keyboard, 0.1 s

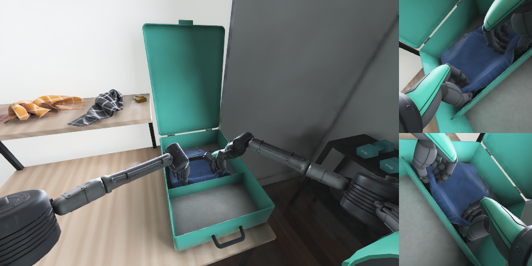R 95 535 463, 5 98 -17, -65 16 75, 19, tips 15 30 124, 21 63 125, 4 64 125, -13 63 121, -28 64 109. L -48 535 418, 5 99 -16, 9 -16 -98, 18, tips 15 -30 125, 21 -63 125, 4 -63 125, -13 -63 122, -28 -65 109. Base. Head -17 30. Camera 597, 1 57 82, 100 -2 0

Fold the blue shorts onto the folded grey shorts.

R> w1 z9 index 0 1 0 middle 0 2 0 little 0 1 0 L> w1 z9 index 0 -1 0 middle 0 -1 0 ring 0 -1 0 little 0 -1 0
